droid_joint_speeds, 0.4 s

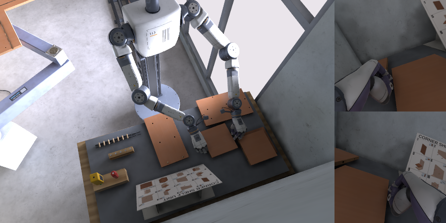R joints 46 3 -63 50 -22 -38 98, 744 8 37, 46 25 -86, 88 -23 40, 0, tips 21 44 80, 17 51 125, 6 44 74, -10 40 66, -22 39 60. L joints 55 30 -81 51 -11 -6 106, 763 201 40, 39 -34 -86, -91 -2 -41, 0, tips 21 -44 81, 17 -51 125, 6 -43 74, -11 -41 66, -22 -39 60. Torso joints 833. Base. Camera 981 -389 1412, -38 20 -90, 45 89 0

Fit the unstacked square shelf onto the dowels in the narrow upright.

[0.02, 0.24, -0.04, 0.72, 0.32, -0.48, -0.27, 1.00, 0.000, 0.000, 0.000, 0.002, -0.005, -0.003, 0.000, 0.000, 0.000, 0.000, 0.000, 0.000, 0.000, 0.000, 0.000, 0.32, 0.39, -0.38, 0.74, 0.34, -0.36, 0.01, 1.00, 0.000, 0.000, 0.000, 0.001, 0.002, -0.001, 0.000, 0.000, 0.000, 0.000, 0.000, 0.000, 0.000, 0.000, 0.000, -0.002, 0.000, 0.000, 0.000]
